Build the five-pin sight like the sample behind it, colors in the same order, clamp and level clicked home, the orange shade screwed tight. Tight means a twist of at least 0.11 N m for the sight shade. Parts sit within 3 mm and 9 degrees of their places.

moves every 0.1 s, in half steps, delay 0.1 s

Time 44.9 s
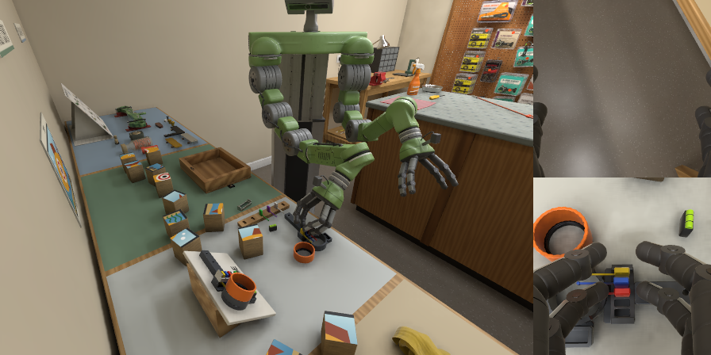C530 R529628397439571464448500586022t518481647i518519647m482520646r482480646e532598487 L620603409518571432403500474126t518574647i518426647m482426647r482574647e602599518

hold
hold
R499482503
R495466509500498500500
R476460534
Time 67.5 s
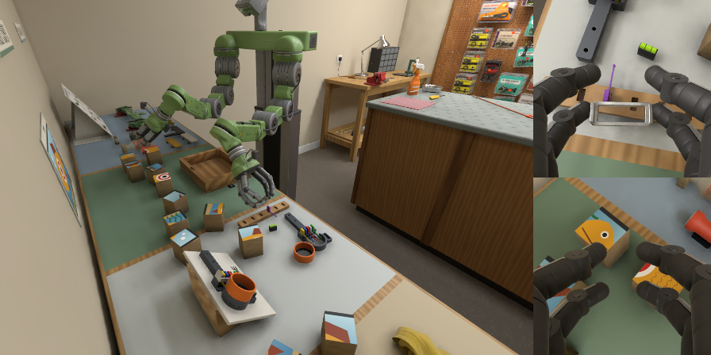C530 R373603508431571515521500598022t518481647i518519647m482520646r482480646e434587569 L500620421549571450428500430034t518525646i518475647m482467650r482533650e501590522

L581492443499518498500
L581496443500516500500
L581498443498516501500
L581498443498518501500
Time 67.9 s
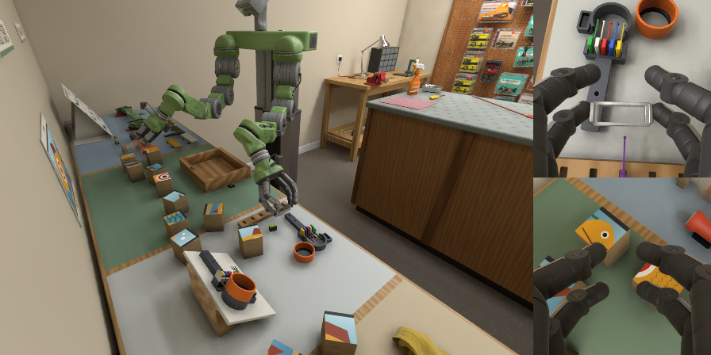C530 R373603508431571515521500598022t518481647i518519647m482520646r482480646e434587569 L517619408543571445421500439034t518525646i518475647m482467650r482533650e510590517

L580500444500516500500
L571504450500514500500
L543510470498510501500
L516516492
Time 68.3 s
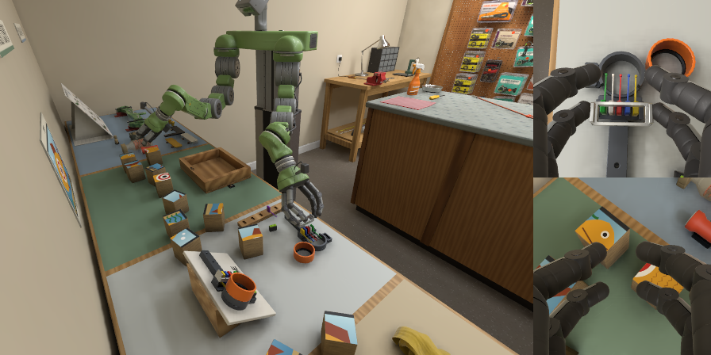C530 R373603508431571515521500598022t518481647i518519647m482520646r482480646e434587569 L532620397537571441415500448034t518525646i518475647m482467650r482533650e518587511

hold
L498502505
hold
hold
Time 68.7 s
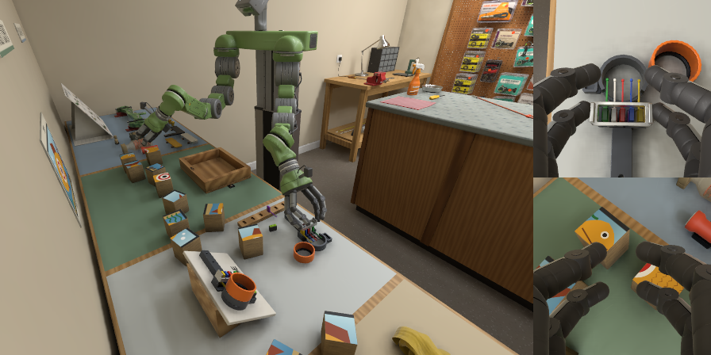C530 R373603508431571515521500598022t518481647i518519647m482520646r482480646e434587569 L533622396536571439414500449034t518525646i518475647m482467650r482533650e520588511

hold
L500498500499502498500
L498500501
L499502503500502500500
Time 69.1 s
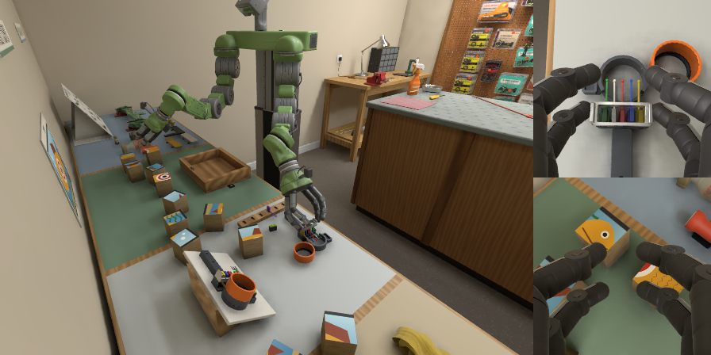C530 R373603508431571515521500598022t518481647i518519647m482520646r482480646e434587569 L533622396536571439414500450034t518525646i518475647m482467650r482533650e520588511

L499504503
L501506502
L500508504
L500506504
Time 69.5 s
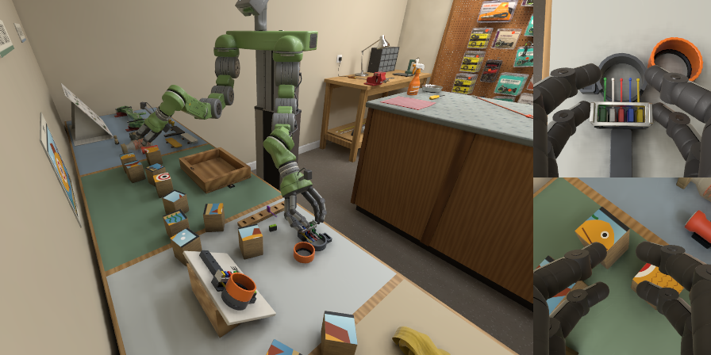C530 R373603508431571515521500598022t518481647i518519647m482520646r482480646e434587569 L533624396535571439413500450034t518525646i518475647m482467650r482533650e520589511

L500506504
L499506503
L499508503
hold
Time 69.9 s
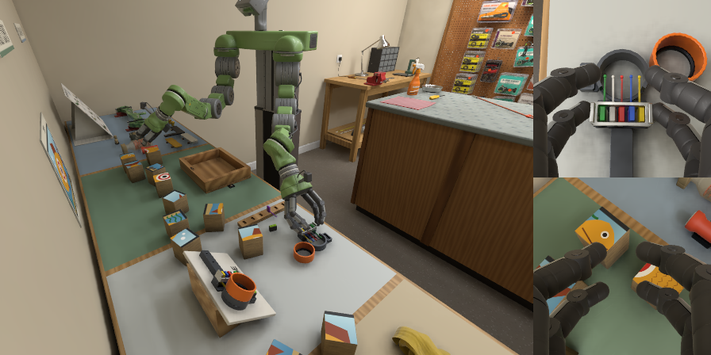C530 R373603508431571515521500598022t518481647i518519647m482520646r482480646e434587569 L533626396535571439413500450034t518525646i518475647m482467650r482533650e520590511

hold
hold
Lm500491500r500509500
Lm500483499r500517499
Lm500477498r500523498
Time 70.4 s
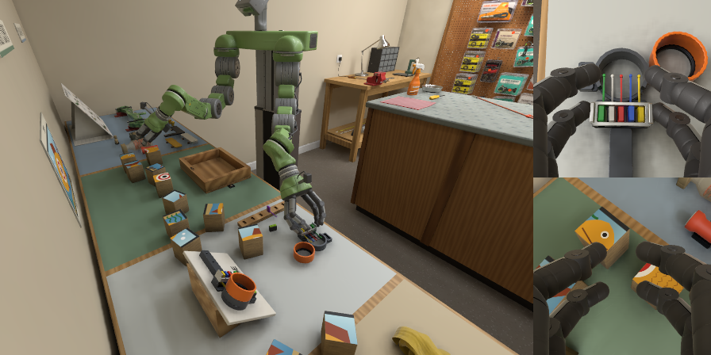C530 R373603508431571515521500598022t518481647i518519647m482520646r482480646e434587569 L533626396535571439413500450034t518525646i518475647m482466650r482534650e520590511

Lm500486498r500514498
Lm500500498r500500498
Lm500507499r500493499
Lm500507499r500493499
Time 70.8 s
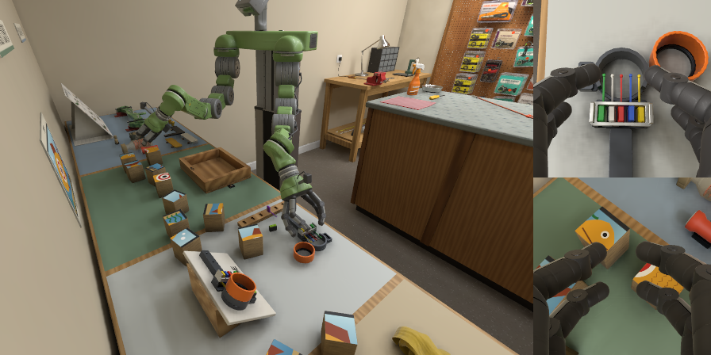C530 R373603508431571515521500598022t518481647i518519647m482520646r482480646e434587569 L533626396535571439413500450034t518525646i518475647m482450648r482550648e520590511

Lm500504499
hold
hold
hold
L495498513506500504500
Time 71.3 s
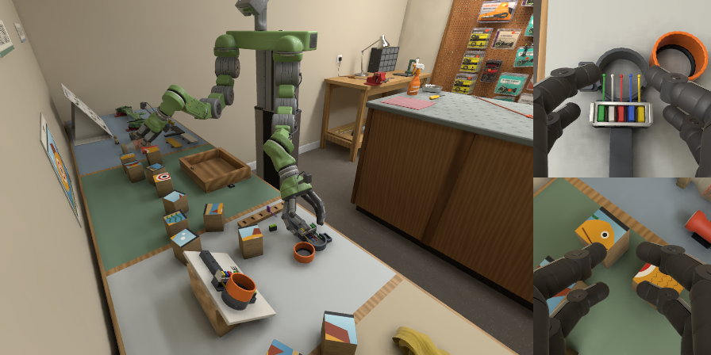C530 R373603508431571515521500598022t518481647i518519647m482520646r482480646e434587569 L533626396535571439413500450034t518525646i518475647m482456647r482545647e520590511

L489500523515500508500
L486504531519500513500
L486508531519500513500
L490514520512500507500
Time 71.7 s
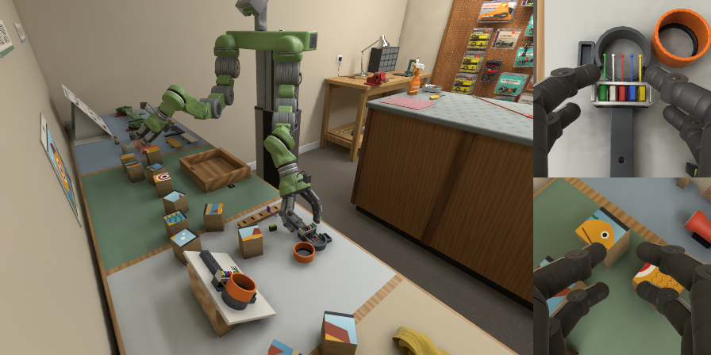C530 R373603508431571515521500598022t518481647i518519647m482520646r482480646e434587569 L530628401530580448413500450034t518525646i518475647m482456647r482545647e520587510

L495516509505500502500
L498520505
L500524504t500500501
L500530504i500501500
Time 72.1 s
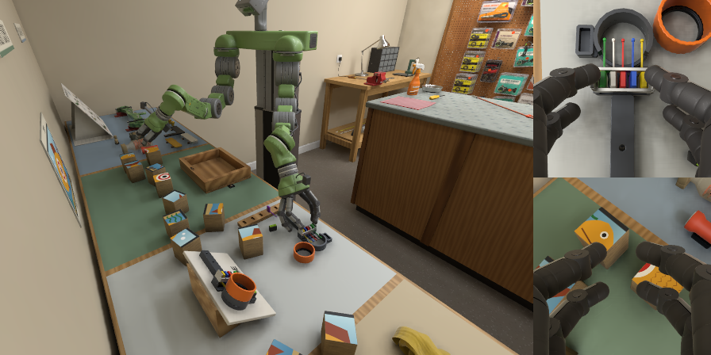C530 R373603509431571515521500598022t518481647i518519647m482520646r482480646e434587569 L530629402529581449413500450034t519525646i518475646m482456647r482545647e520587510

L500532504t499499502i500501501
L500532504505500502500
L500530504t498499501i500502502
L500514504t497500500i500503502
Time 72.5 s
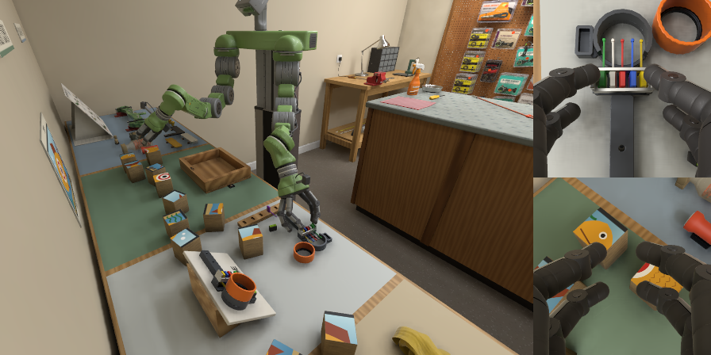C530 R373603509431571515521500598022t518481647i518519647m482520646r482480646e434587569 L529629402529580448413499450033t519524648i518475646m482456647r482545647e520588510

L502496504
L502484504
L502474504t502501498i500500498
L500474504
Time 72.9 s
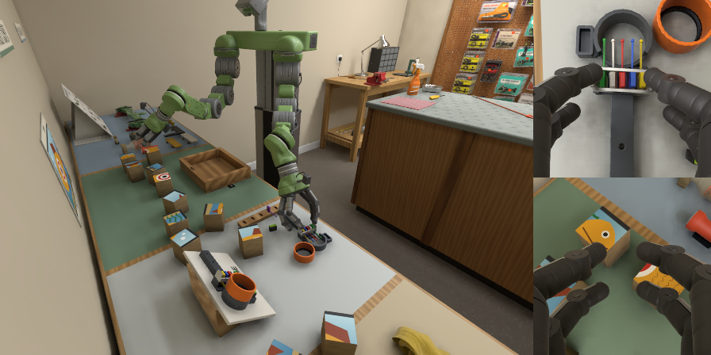C530 R373603508431570515521499598022t518481647i518519647m482520646r482480646e434587569 L529628401529582450413500450031t516524647i518477648m482456647r482545647e520586510

Lt502500499
Li500498500
hold
hold
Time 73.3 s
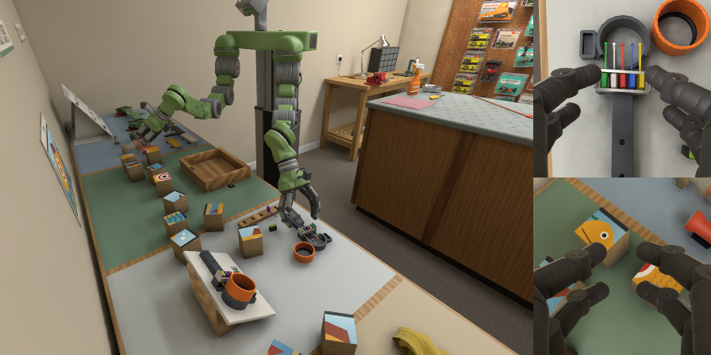C530 R373603509431571515521500598022t518481647i518519647m482520646r482480646e434587569 L529625402529582450413500450033t519524646i518476646m482456647r482545647e520585510

hold
hold
L500498504
hold
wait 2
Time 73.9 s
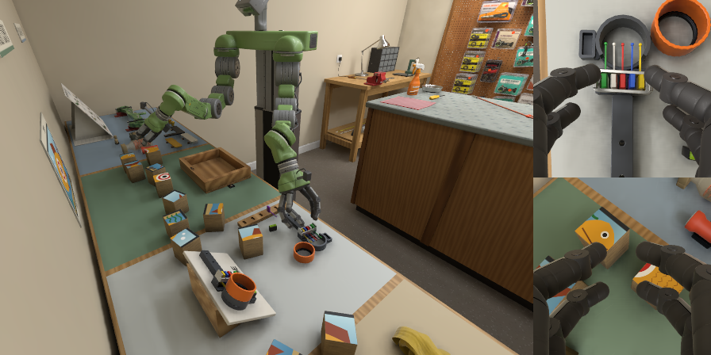C530 R373603508431571515521500598022t518481647i518519647m482520646r482480646e434587569 L529626402529582450413500450033t519524646i518475646m482456647r482545647e520585510

L501508502
L501516502
L500520504
L500516504
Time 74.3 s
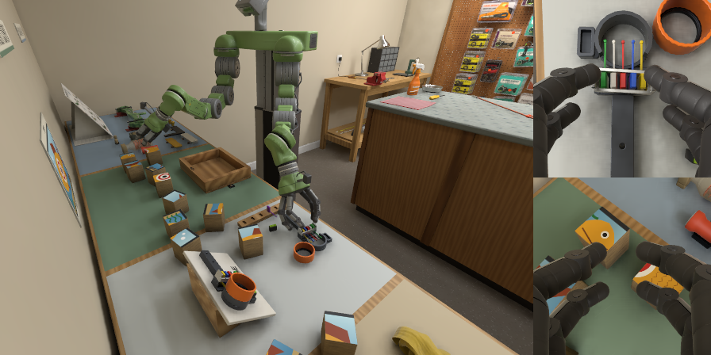C530 R373603508431571515521500598022t518481647i518519647m482520646r482480646e434587569 L530628402529582450413500450033t519524646i518475646m482456647r482545647e520586509

L499518503
L500524504t499501501
L500530504i500501501
L500538504t499501502
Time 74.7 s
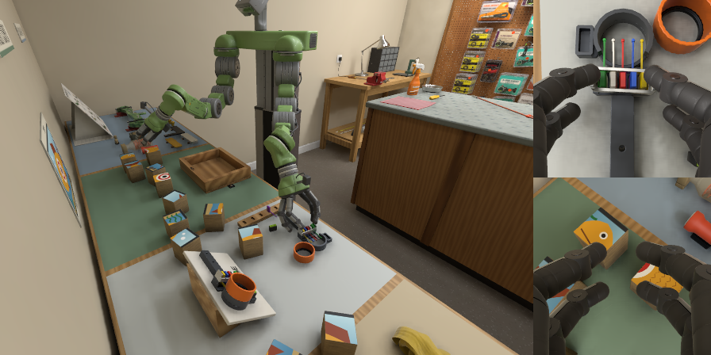C530 R373603509431571515521500598022t518481647i518519647m482520646r482480646e434587569 L530629402529581449413500450033t519524646i518475646m482456647r482545647e520587510

L500542504i500501502
L498544505t498501502
L500544504t498502502i500502503
L500542504
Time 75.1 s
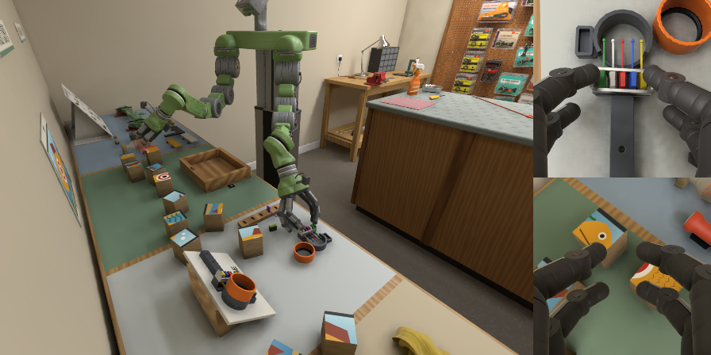C530 R373603509431571515521500598022t518481647i518519647m482520646r482480646e434587569 L529630402530579447413499450033t518523647i518475647m482456647r482545647e520588510

L502522504
L501502502
L501486502
L501474502t501501497i500499497
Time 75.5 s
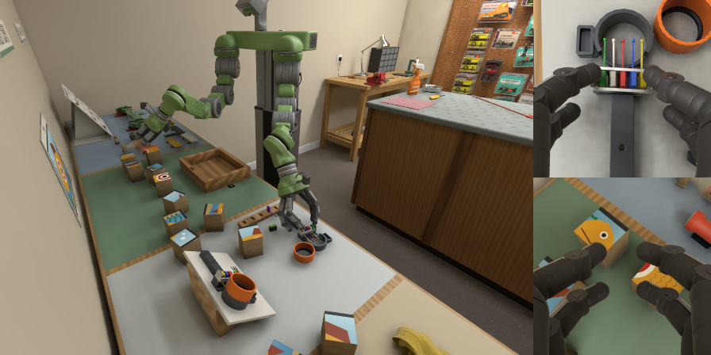C530 R373603508431571515521500598022t518481647i518519647m482520646r482480646e433587569 L529629402530581449414500450032t517524648i518476649m482456647r482545647e520587510

L500474504t502501496i500498497
L500482509t502500498i500499498
hold
hold
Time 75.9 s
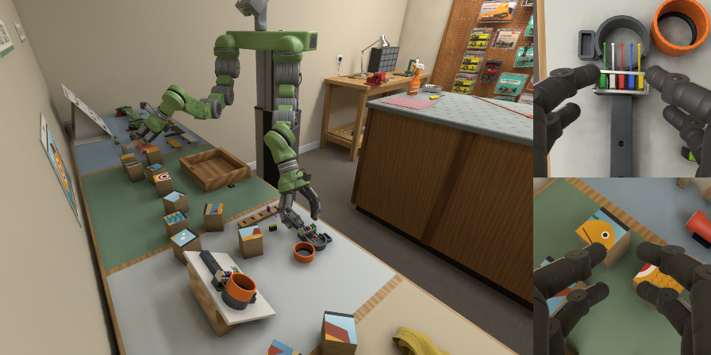C530 R373603509431571515521500598022t518481647i518519647m482520646r482480646e434587569 L529625402529582450413500450034t519525646i518475646m482456647r482545647e520585510

Lt499499501
hold
L499492503t499501500i500499500m500505500r500495500
L499482503m500511500r500489500
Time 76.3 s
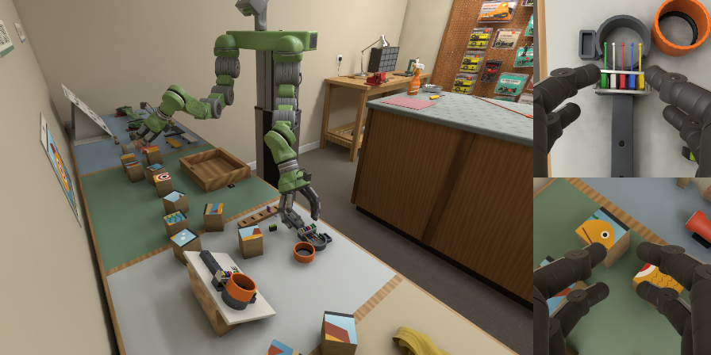C530 R373603508431571515521500598022t518481647i518519647m482520646r482480646e434587569 L529626402529582450413500450033t518524647i518475646m482456647r482545647e520585509

L487476504500504500500m500512500r500489500
L464478504500510500500i500499500m500512500r500488500
L448482503500516500500t500499500i500501500m500501500r500499500
L441486502500518500500t500491497i500513496m500511497r500488497
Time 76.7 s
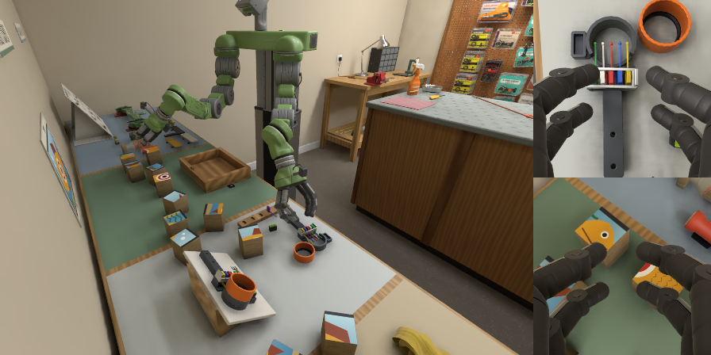C530 R373603508431571515521500598022t518481647i518519647m482520646r482480646e434587569 L525622402526582449411500454036t518526646i518474646m482468647r482533647e519584509

L439488503500520500500t501500500i500499500m500503499r500497499
L439486503500520500500i500497501m500505500r500495500
L446488504498516501500t500505502i500493502r500499501
L460490504498512501500
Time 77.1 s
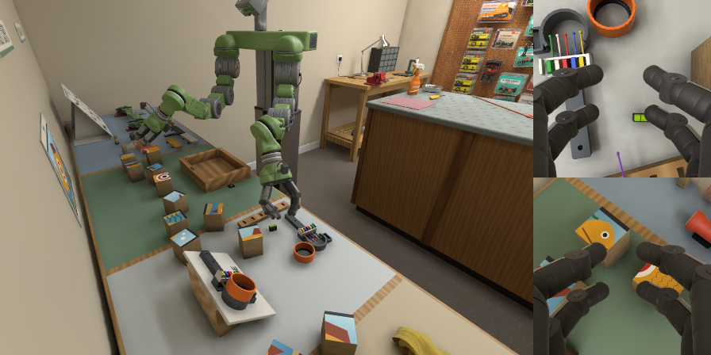C530 R373603508431571515521500598022t518481647i518519647m482520646r482480646e434587569 L511619401519582446405500468034t519525646i518475647m482473646r482528646e514583510

L473494504500508500500
L488494503m500501500r500499500
L497496504500502500500
hold
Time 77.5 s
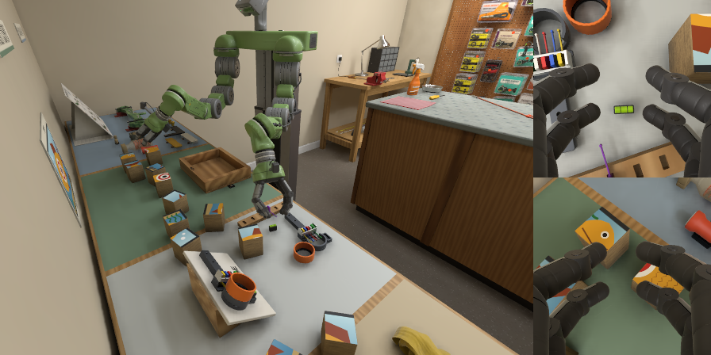C530 R373603508431571515521500598022t518481647i518519647m482520646r482480646e434587569 L507619402517582445404500471036t518526647i518474647m482474646r482526646e513583510

L502498504
L501512502500496500500
L499538498500488500500
L496552497500486500500
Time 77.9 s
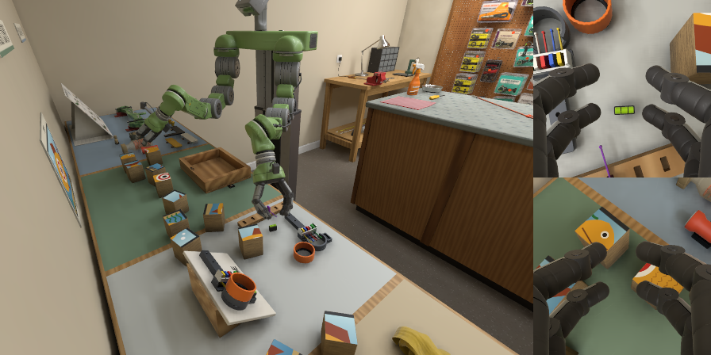C530 R373603508431571515521500598022t518481647i518519647m482520646r482480646e434587569 L507621401518582445405500470036t518526647i518474647m482474646r482526646e513583510

L496546500498490501500
L499532503
L500520504
L500510504
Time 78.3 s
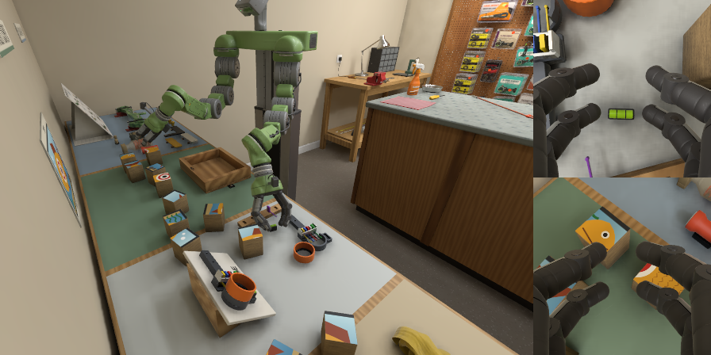C530 R373603508431571515521500598022t518481647i518519647m482520646r482480646e434587569 L507631401521582446407500464036t518526647i518474647m482474646r482526646e512586510

hold
L500500504
hold
hold
hold
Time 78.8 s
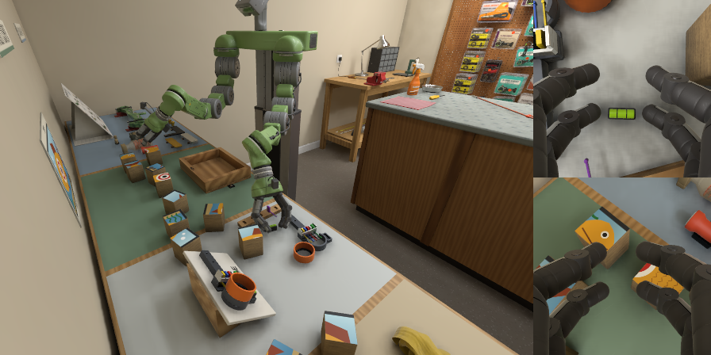C530 R373603508431571515521500598022t518481647i518519647m482520646r482480646e434587569 L507631401521582446407500464036t518526647i518474647m482474646r482526646e512587510

hold
L500496504
hold
L500496504
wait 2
Lm500513501r500487501
Lm500519495r500481495
Lm500520495r500480495
